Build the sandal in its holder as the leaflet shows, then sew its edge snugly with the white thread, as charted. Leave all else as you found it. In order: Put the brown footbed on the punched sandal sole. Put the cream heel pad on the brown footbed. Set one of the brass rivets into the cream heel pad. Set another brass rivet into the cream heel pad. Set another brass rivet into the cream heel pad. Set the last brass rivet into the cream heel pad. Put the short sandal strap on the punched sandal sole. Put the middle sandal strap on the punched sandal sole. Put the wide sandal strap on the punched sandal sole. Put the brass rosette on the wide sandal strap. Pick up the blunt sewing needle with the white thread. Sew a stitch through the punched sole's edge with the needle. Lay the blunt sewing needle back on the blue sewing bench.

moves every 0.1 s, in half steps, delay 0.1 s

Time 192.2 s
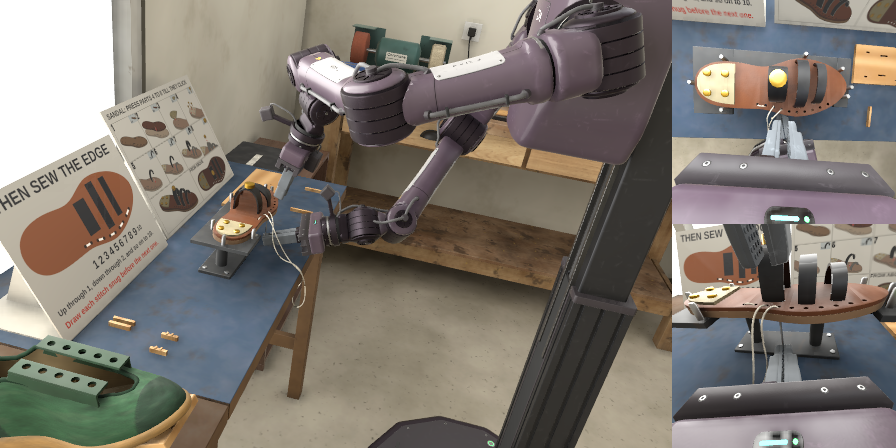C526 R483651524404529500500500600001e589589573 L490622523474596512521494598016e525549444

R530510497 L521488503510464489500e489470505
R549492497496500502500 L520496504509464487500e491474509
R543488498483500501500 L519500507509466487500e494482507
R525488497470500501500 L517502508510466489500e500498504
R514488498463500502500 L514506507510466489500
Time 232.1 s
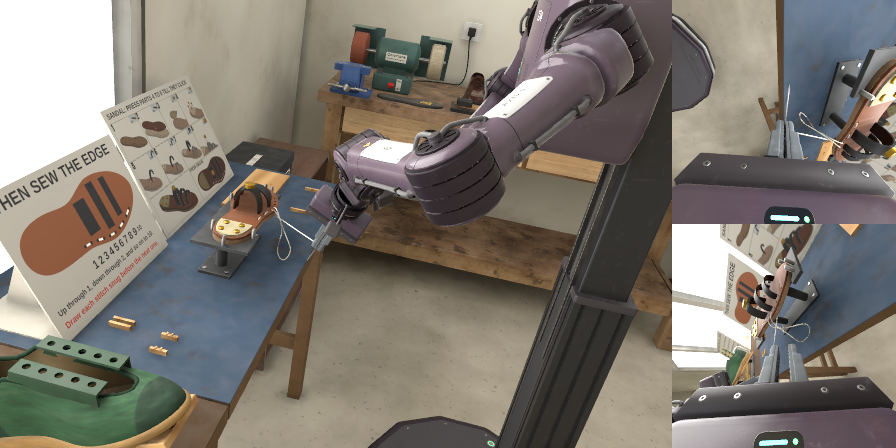C526 R518629537415540466519584551012e622570613 L512637499471587539414458528001e545555401

R482492508527484481500 L513506404501520530500
R482492508526486484500 L514506403501522530500
R480492509526486484500 L513504406501522530500
R480492509527484481500 L513504406501520530500
R480492509527484481500 L513504406501520530500
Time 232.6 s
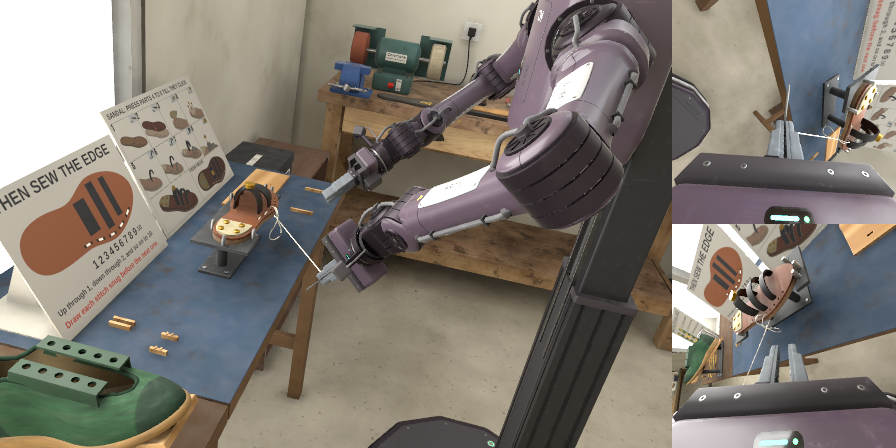C526 R513627539429562468523564573012e614564617 L515639472456577547435437543001e563542381

R480492509527484483500 L513504406501522530500
R480492509527484481503 L515506405501522530500
R481492511527486481500 L516506407500520529500
R481492511528486480500 L516504407500520529500
R481492511529484482500 L517504408501520530500
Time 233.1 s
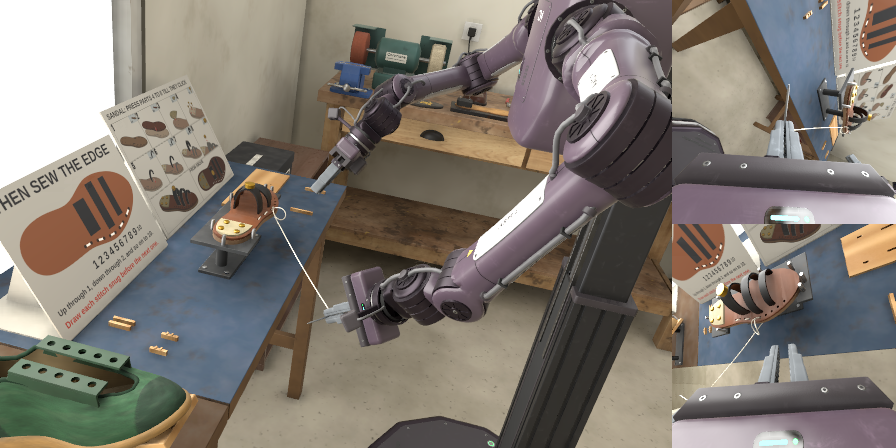C526 R507626542445580477520540590012e600563615 L519641446447563557465423553001e574532374

R482492513527484483503 L516504411500520529500
R482492513527486481495 L515504423500518524500
R482490513527486481500 L513502439500512520500
R482490513528484480500 L512502459501508513500
R483490515527484481500e423468457 L509500476
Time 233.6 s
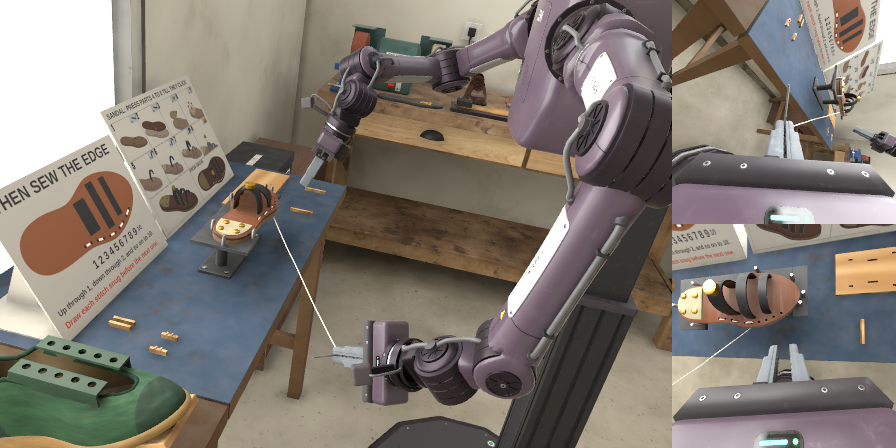C526 R501623545462592493511512599015e581562606 L523642424444551566492418556001e577531373

R490492511518490487500e444470471 L506498489
R498496505509496496500 L505498496
hold
hold
hold
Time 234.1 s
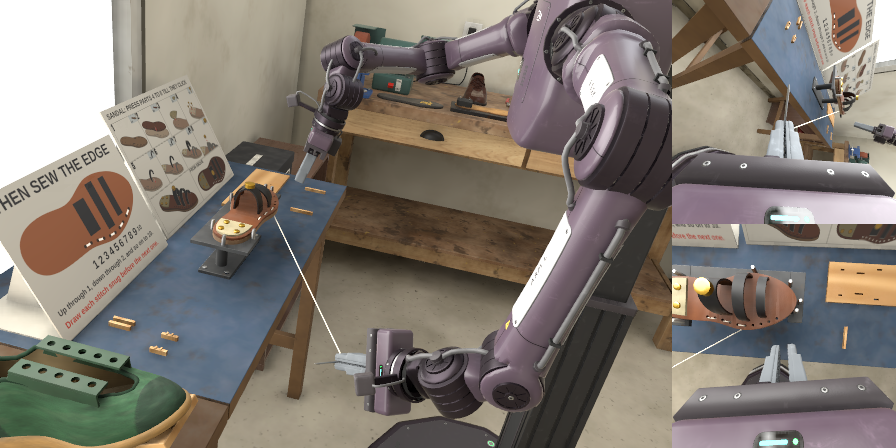C526 R498622547469595502505500600010e570557600 L524642422444550567493417556001e577532374

hold
hold
hold
hold
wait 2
R503498503
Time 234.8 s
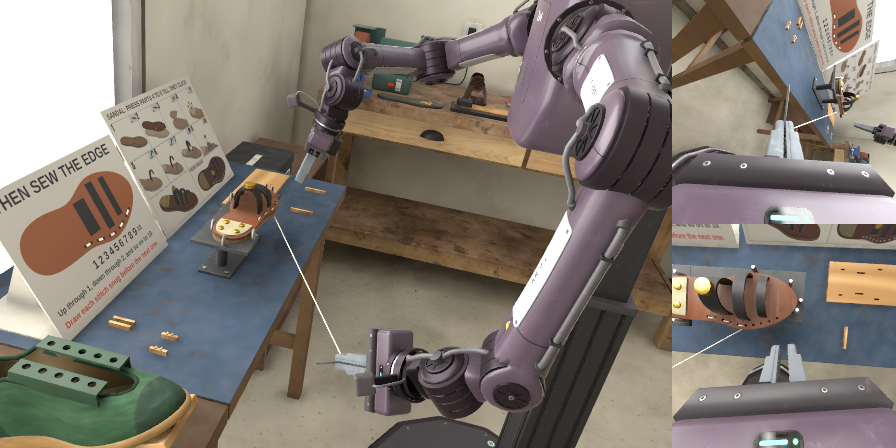C526 R498622547469595502505500600010e570558600 L524642422444550566493417556001e577532374

R504498505
L503498503
hold
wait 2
L501498502
hold
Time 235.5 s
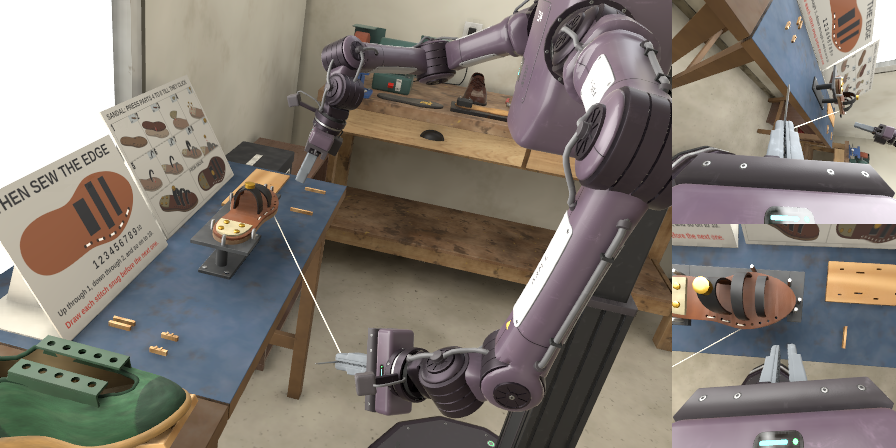C526 R498622547469595502505500600010e570557601 L524642422444550566493417556001e577532374

hold
hold
L503498501
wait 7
L499500527494500505500
L495500555488500512500
L491500579482500519500
L490500593479500521500
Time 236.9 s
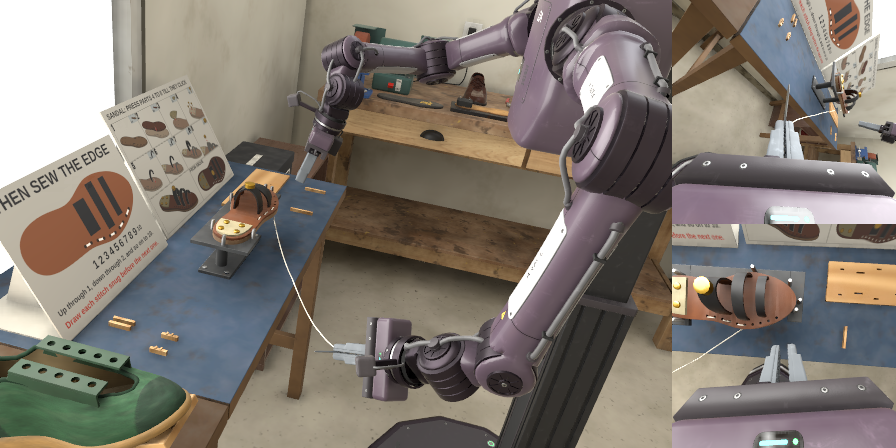C526 R498622547469595502505500600010e570557601 L522642430441550563498421561001e576533374

L491500599478500524500e474540516
L491502599478500524500
L488500598478500524500
L490500597478500524500
L491500599478500524500
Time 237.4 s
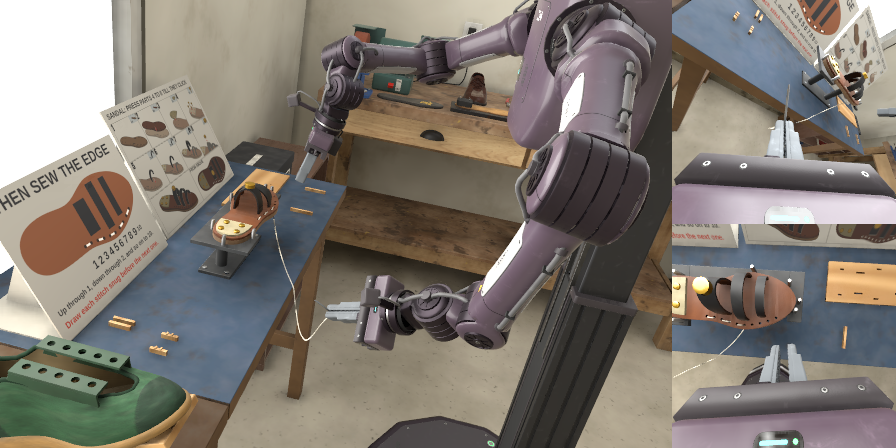C526 R498622547469595502505500600010e570557601 L519643457430548553514437576001e570545379

L491500599477500522500
L491500599477500522500
L489500600476500524500
L489500600476500524500e480578580
L491500599478502524500e481572588
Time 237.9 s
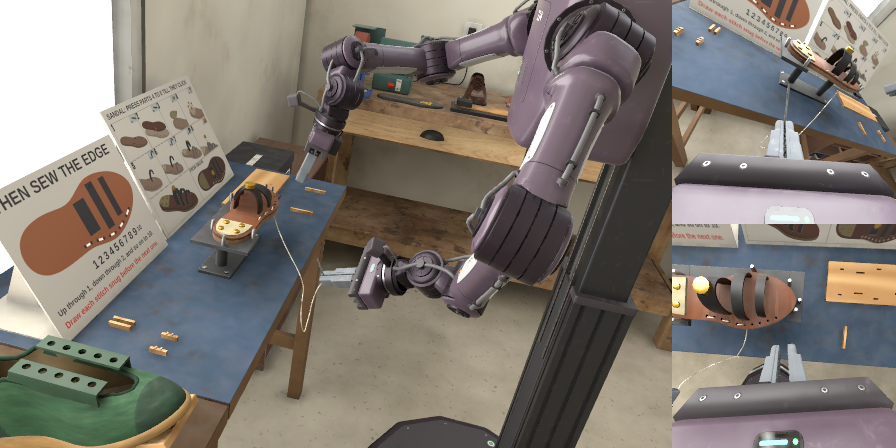C526 R498622547469595502505500600010e570557601 L516644484420542543526459588001e565566393

L491498599478502524500e491568595
L491498599478500524500e498562600
L491498599478500524500e501554607
L490500597478500524500e504544608
L480504589479500521500
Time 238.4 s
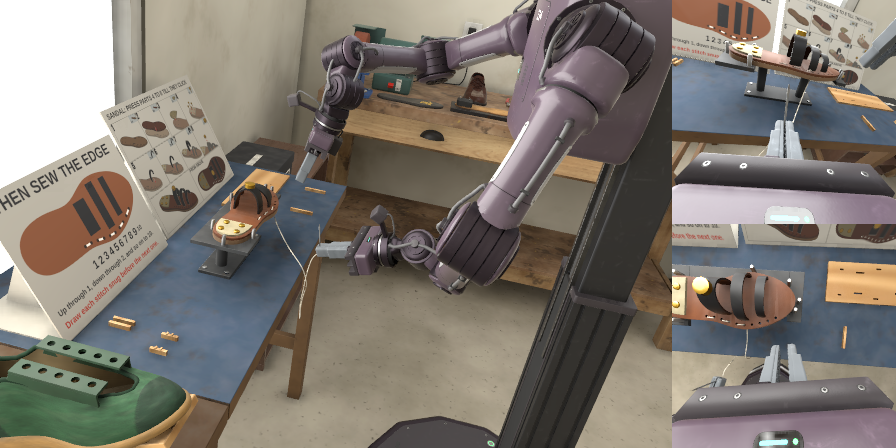C526 R498622547469595502505500600010e570557601 L512644512412532536533486593001e563584420

L468510579482500519500
L458518561490500511500
L452524544
R501498497 L447526529
L447528523
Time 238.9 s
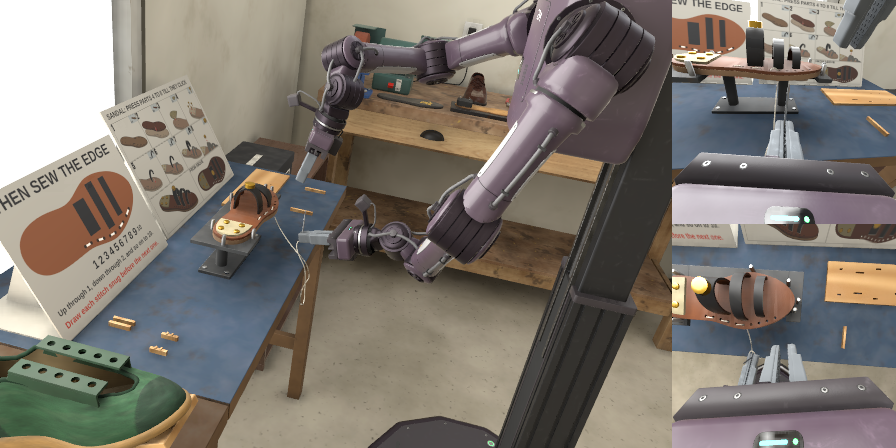C526 R499622548469595501505500600010e570557601 L501649530409525532533500594001e564590444

L451526518
L460520514
L479510507
hold
hold
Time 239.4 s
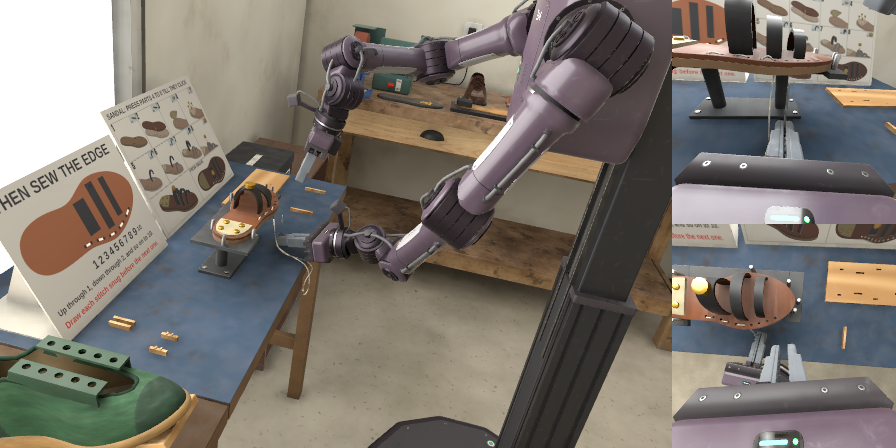C526 R498622548469595501505500600010e570557601 L491654534409526533534499594001e564589454

hold
hold
hold
R501498497 L501498497
R500498496
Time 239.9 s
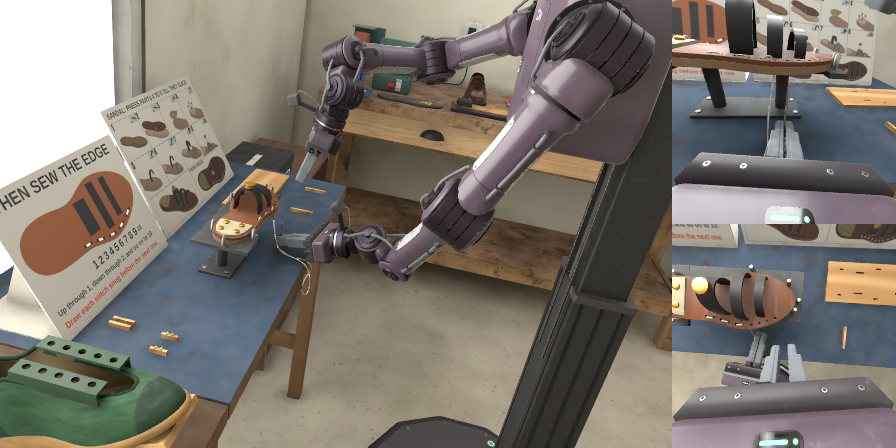C526 R498622547469595501505500600010e570557601 L491654534409526533534499594001e564589453

L501498497
hold
hold
hold
hold
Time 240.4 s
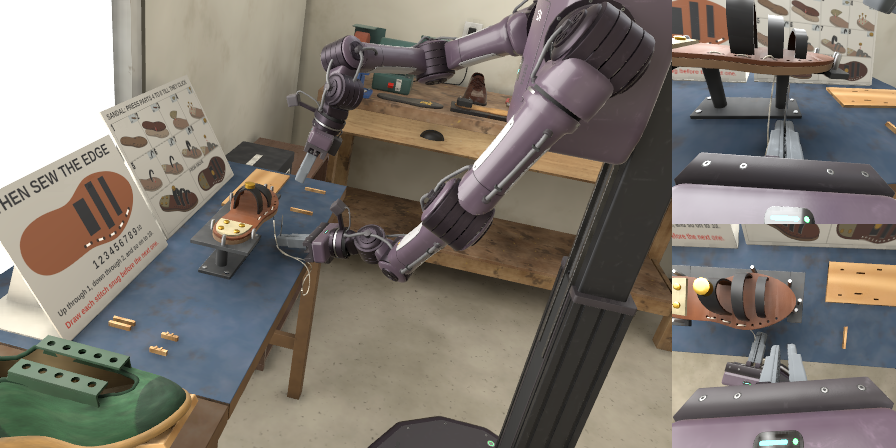C526 R498622547469595501505500600010e570557600 L491654533409526533534499594001e564589453

hold
hold
hold
hold
hold
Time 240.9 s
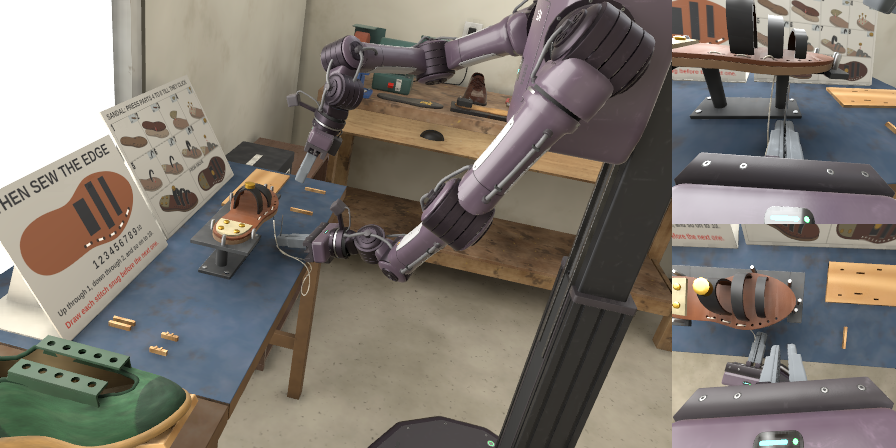C526 R498622547469595501505500600010e570557600 L491654533409526533534499594001e564589453

hold
hold
R495510476e480490485 L491498500
R487520453e468492469 L483498501498502501500
R482524447500502500500e467502458 L480498500
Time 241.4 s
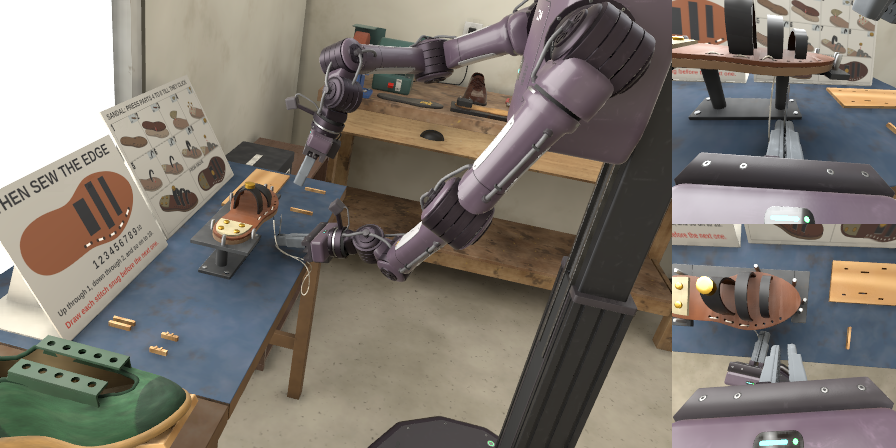C526 R497624544469595501505500600010e568557599 L489654534409526533534500594001e564589454

R482526447 L482500499501500502500
R480520461 L487498501501500502500
R478514477 L495496503
R475510489 L500494500
R477508498 L502492499
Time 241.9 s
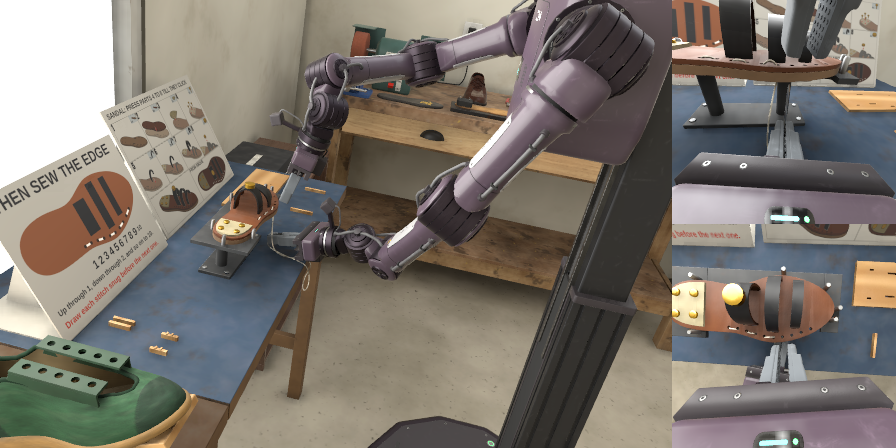C526 R491630534469595502506500600010e561558589 L485654534409525533534500594001e562589455

R485504500 L502490499
L502488499
L503488497
L504488498
L502492499
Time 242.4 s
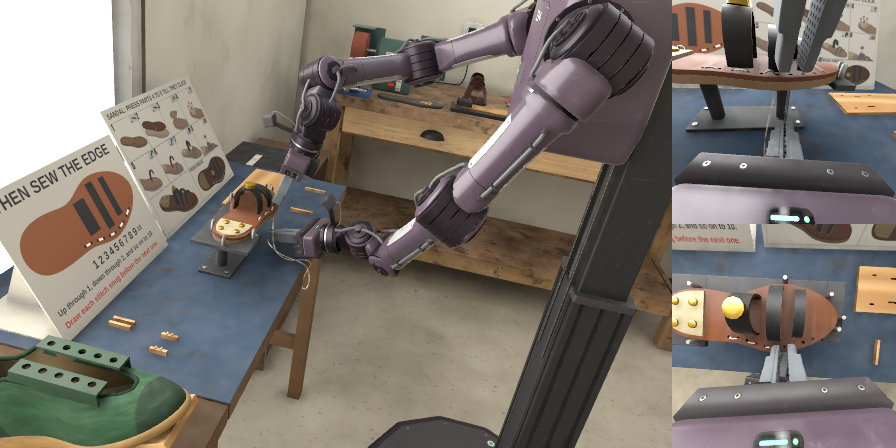C526 R488631534469595502506500600010e560557587 L486652534409525533534500594001e561588453

hold
hold
hold
hold
L502484499
L502472499
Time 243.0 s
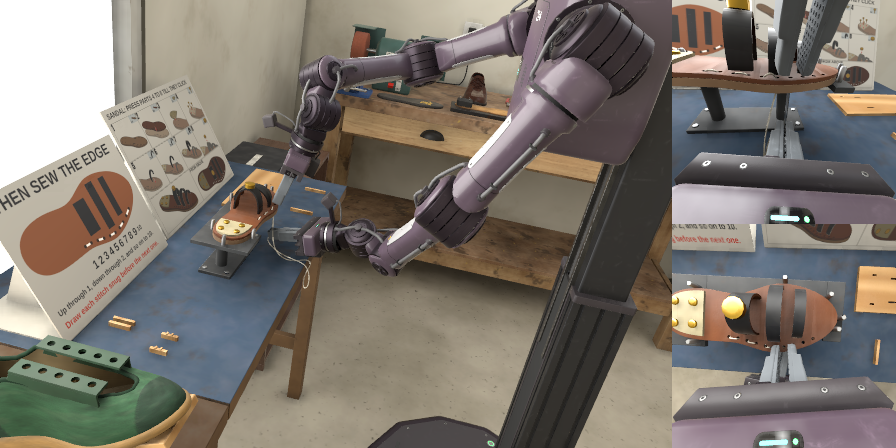C526 R488631534469595501506500600010e560557587 L486651534409525533535500594001e561588453

L502470499
L502470499
L502470499
L502472499
L502482499
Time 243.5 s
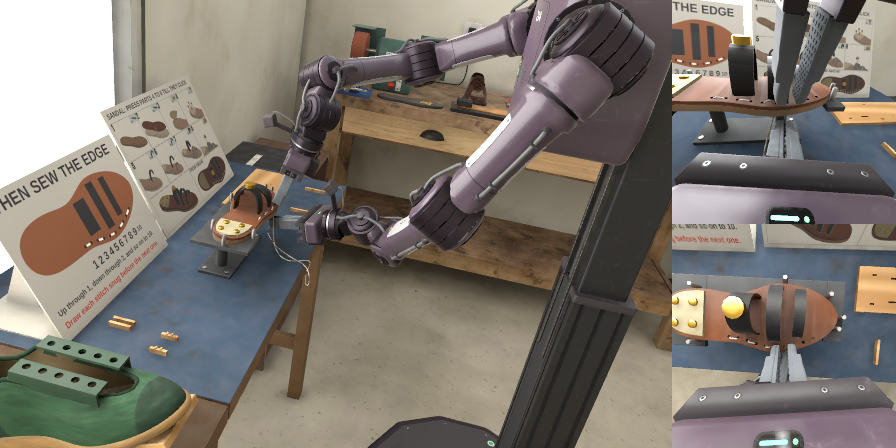C526 R488631534469595501506500600010e560557587 L486643535409525533535500594001e558587448

hold
hold
R502498499500500500490 L502498499
hold
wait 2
L502498499500500500511
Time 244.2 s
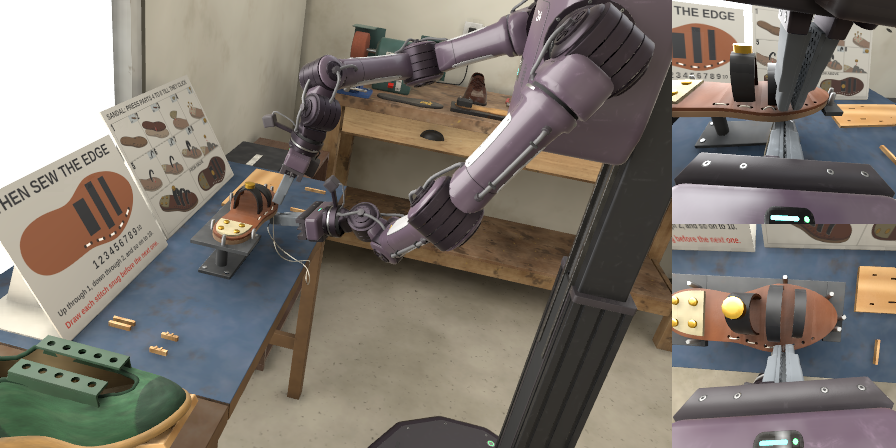C526 R488631534469595501506500600002e560557587 L486642534409525533534500594001e557587447

hold
hold
hold
hold
hold
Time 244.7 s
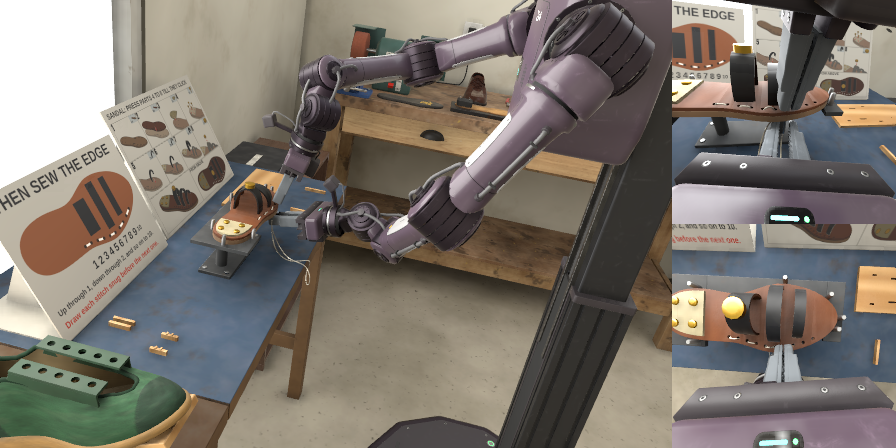C526 R488631534469595501506500600001e560557587 L486642534409525533534500594012e557587447

R502494499 L507498497
R502472499 L530490488
R504446498 L553482477502502499503e501498469
R504434498 L555480472507508497500e493492448
R504436498e483460506 L544478471513514494508
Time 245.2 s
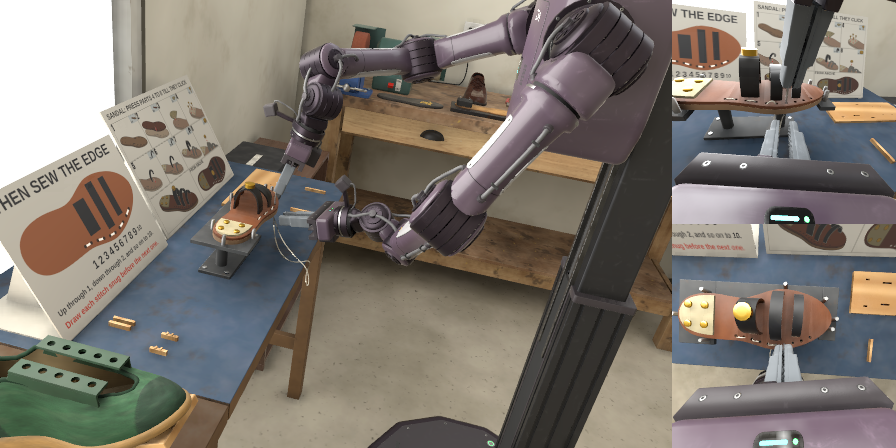C526 R488623534469595501506501600001e559555588 L493639531410526535536499593012e558586442

R506456499489504496500e492460521 L529476471516520492500
R509476500476510496500e507472534 L520476473521526493504
R512492501469512495500e518482543 L519478474523528492500
R514496502466512494500e526494543 L520476476522526490505
R516498501464512494500 L518472481520526491500
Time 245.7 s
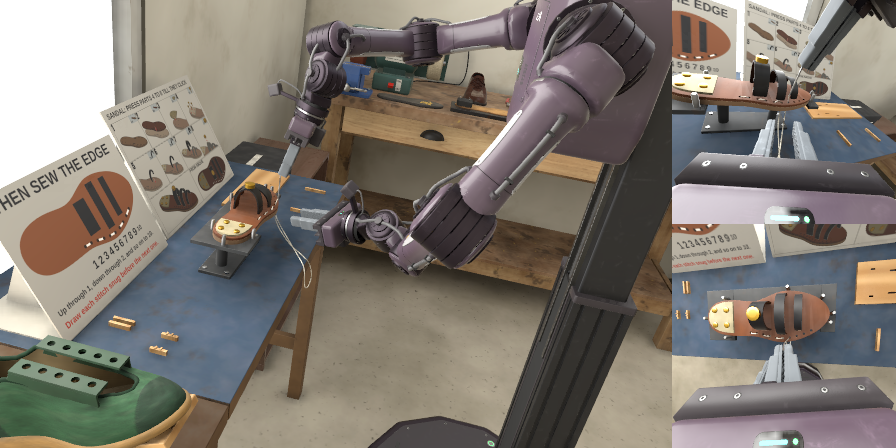C526 R490615534472595486513518597001e560547595 L500633524422524558554480582029e554579421

R515498500464512494500 L516472486520526491500
R513498500466514494500 L513478494522528490500
R512498501464514494500 L512482501522528490500
R512498503464512494500 L509484505522528490500
R514496502464512494500 L508484507522528490500
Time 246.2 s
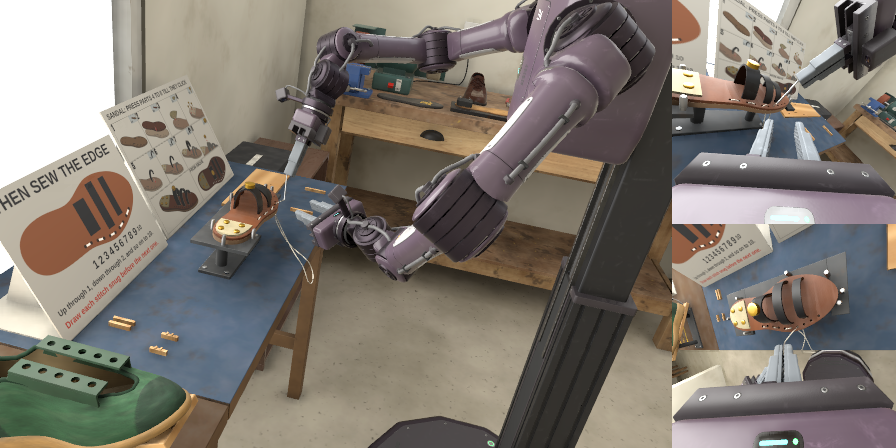C526 R493615534473587459527548584001e571552605 L504627522441517579569459560030e551570409

R513496500466514494500 L507482510522528490500
R512496501466514494500 L506484508522526490500
R512496501464512494500 L506484508522526490500
R514496502464512494500 L507482510522528490500
R512496503464514494500 L508480512522528490500
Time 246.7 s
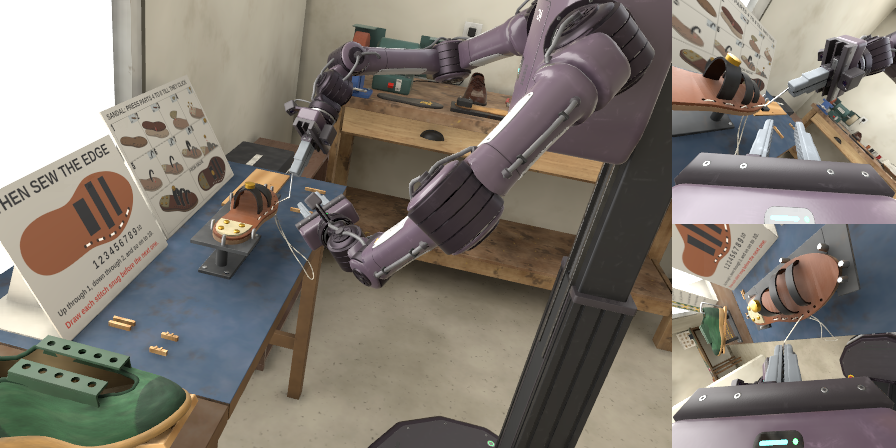C526 R496614534471571436539570560001e582557611 L505623524465503594576442530030e549567408

R512494503464514494500 L506480513522528490500
R512494503466512494500 L507482510522528490500
R511494504466512494500 L507482510522526490500
R511494504464512494500 L506482508522526490500
R512494503464514494500 L505482506520526491500
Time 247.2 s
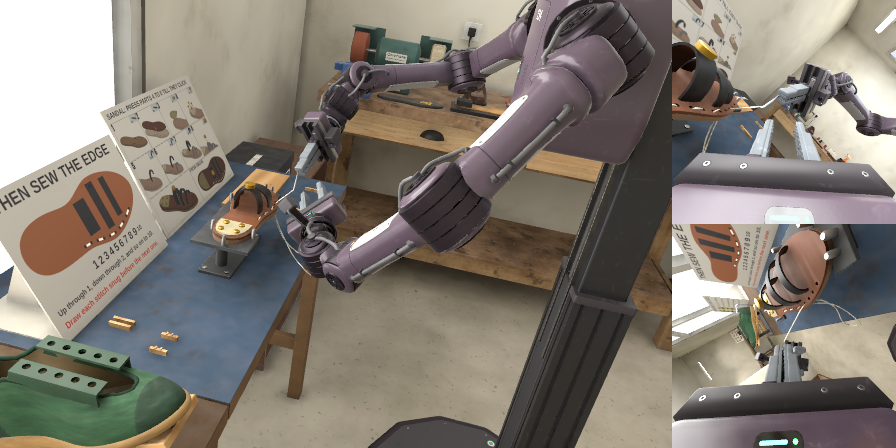C526 R498613535466548419550582528001e592563613 L506618527490485598573431497030e548570414

R511494506466514494500 L504488505513516494500
R511494506467512495500 L504494500
R511492504465514496500
R511494504467512495500 L499498498
R508496503480508496500 L487490501
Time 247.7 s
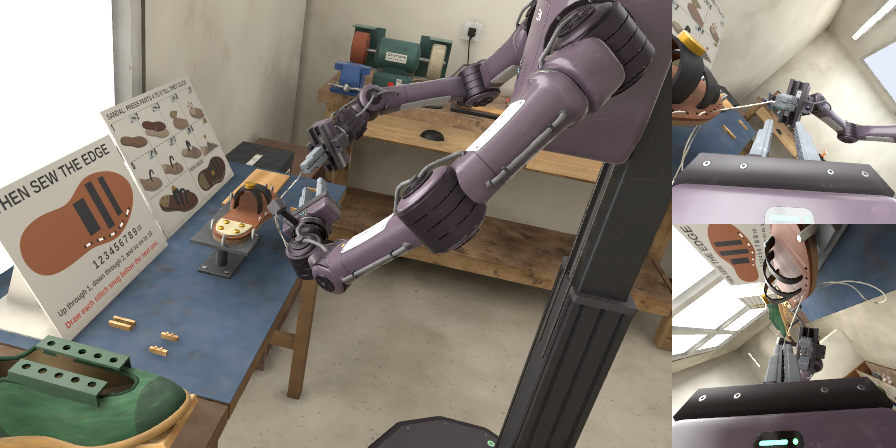C526 R501611537457522413555583494001e603569612 L507616528499478598569429485030e548573419

L474484506
R499498498498500501500 L468482506
L471482505
L484486503
hold
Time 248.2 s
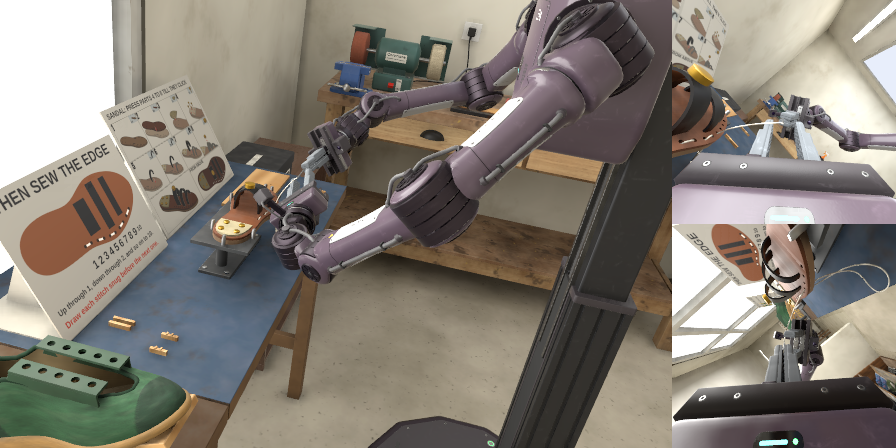C526 R501611538455518412556582488001e605571610 L499613530499478598569429485030e546572421

hold
L504498498500500500486
hold
hold
hold
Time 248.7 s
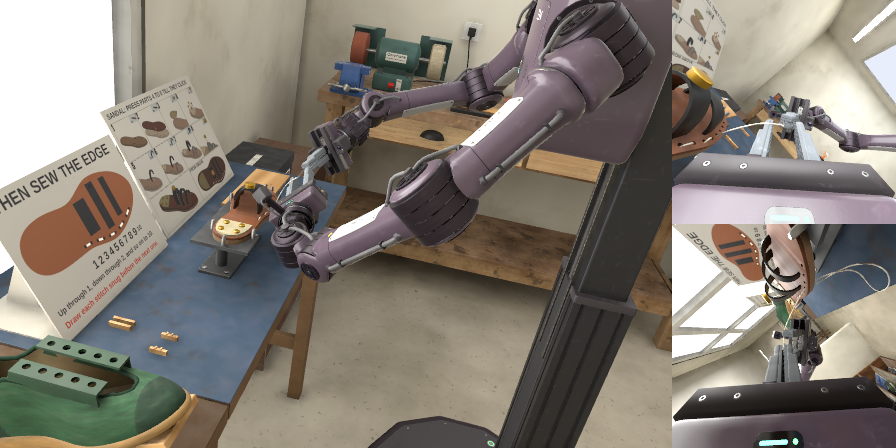C526 R501611538455518412556582488001e605571610 L500612530499478598569429485027e545572421

hold
hold
L502498499500500500485
hold
L502498499
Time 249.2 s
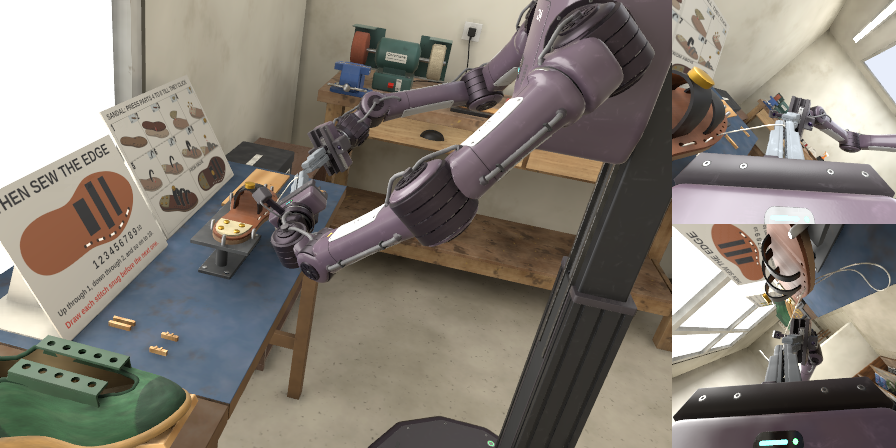C526 R501611537455517412556582488002e605571610 L499613530499478598569429485002e545572421

hold
hold
hold
R504498498502500499511
hold
hold
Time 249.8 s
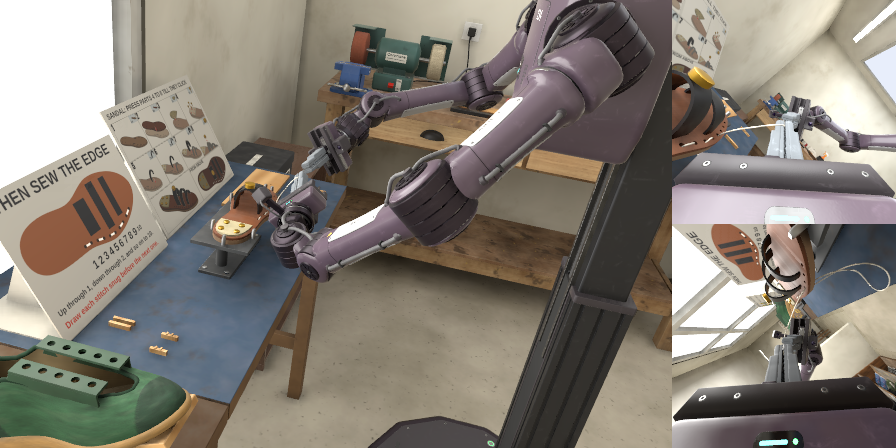C526 R501611538455518412556582488001e605571611 L499613530499478598569429485001e545572421

hold
hold
hold
R510498502 L502498481
R528500507 L500498452
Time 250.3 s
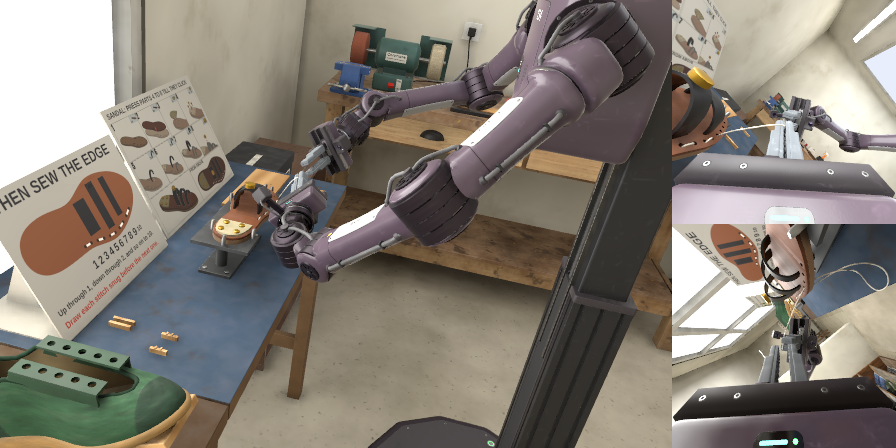C526 R502611538456518412556582488012e605571611 L499612529499478598569429485001e545572421

R536504512503500503500 L502502424497498499500
R529508511512502508500 L515506409493496494500
R518514509522502514500 L525510402490494489500
R508516507528502518500 L531512400488492488500
R502518508530504517500 L533512401488492488500
